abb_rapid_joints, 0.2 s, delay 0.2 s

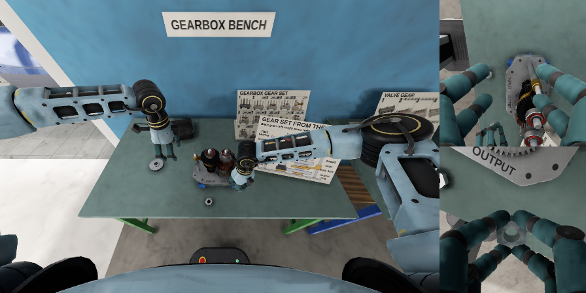R joints 88 29 -118 107 -101 63 -38, 391 -87 135, -1 0 -100, 48 -88 0, 2, tips 19 -10 129, 19 8 131, -19 5 129, -19 -7 131. L joints 109 47 -113 109 -81 78 59, 450 179 297, 0 1 -100, 100 0 0, 46, tips 19 31 131, 19 -31 131, -19 -31 131, -19 31 131. Torso joints 855. Base. Head 0 52. Camera 130 2 728, 62 0 -78, 0 -100 0
T_ROB_R: MoveAbsJ [87.7,29.2,-117.9,107.1,-101.2,63.3,-37.8], vmax, fine, tool0;
T_ROB_R: g_MoveTo 2.2;
T_ROB_R: Set_thumb [19.2,-10.2,129.5];
T_ROB_R: Set_index [18.6,8.3,130.7];
T_ROB_R: Set_middle [-18.6,4.6,129.2];
T_ROB_R: Set_ring [-18.6,-7.0,130.7];
T_ROB_L: MoveAbsJ [109.1,46.6,-113.1,109.1,-80.6,77.8,58.9], vmax, fine, tool0;
T_ROB_L: g_MoveTo 46.2;
T_ROB_L: Set_thumb [18.7,31.4,130.9];
T_ROB_L: Set_index [18.6,-31.1,130.7];
T_ROB_L: Set_middle [-18.6,-30.6,131.4];
T_ROB_L: Set_ring [-18.6,30.9,131.4];
Set_torso [854.6];
Set_base [0.0,0.0,0.0];
Set_head [0.1,51.5];

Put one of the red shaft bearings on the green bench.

T_ROB_R: MoveAbsJ [78.6,28.2,-120.5,102.6,-110.3,58.5,-14.5], vmax, fine, tool0;
T_ROB_R: g_MoveTo 0.0;
T_ROB_R: Set_thumb [18.1,-1.2,125.6];
T_ROB_R: Set_index [18.6,-11.7,119.9];
T_ROB_R: Set_middle [-18.6,-11.4,119.9];
T_ROB_R: Set_ring [-18.6,12.2,120.0];
T_ROB_L: MoveAbsJ [100.8,23.0,-110.0,89.3,-79.9,74.5,63.1], vmax, fine, tool0;
T_ROB_L: g_MoveTo 46.4;
T_ROB_L: Set_index [18.6,-32.0,131.4];
T_ROB_L: Set_middle [-18.6,-30.7,131.3];
T_ROB_L: Set_ring [-18.6,31.5,131.4];
Set_base [0.0,-0.1,0.0];
